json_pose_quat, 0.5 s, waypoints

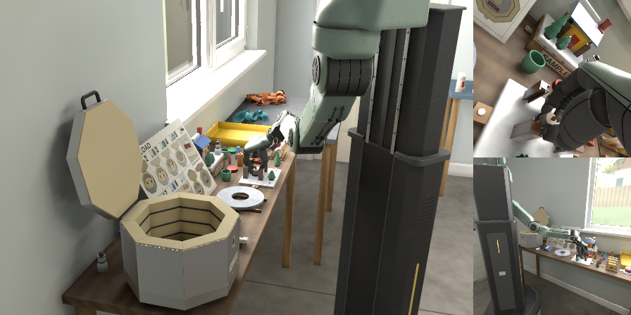R -124 -707 39, -12 -13 -98, 55 -83 4, 13, tips 18 39 148, 32 71 150, 7 71 149, -13 52 68. Base. Camera 834 891 846, -44 -81 -38, -88 47 1
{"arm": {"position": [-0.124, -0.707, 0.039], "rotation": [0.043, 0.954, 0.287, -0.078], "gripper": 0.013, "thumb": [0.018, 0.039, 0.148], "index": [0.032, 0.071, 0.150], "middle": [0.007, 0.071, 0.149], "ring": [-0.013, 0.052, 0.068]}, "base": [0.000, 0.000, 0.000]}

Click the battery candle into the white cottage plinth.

{"arm": {"position": [-0.124, -0.706, 0.042], "rotation": [0.042, 0.954, 0.288, -0.076], "index": [0.032, 0.073, 0.150], "middle": [0.007, 0.072, 0.150]}}
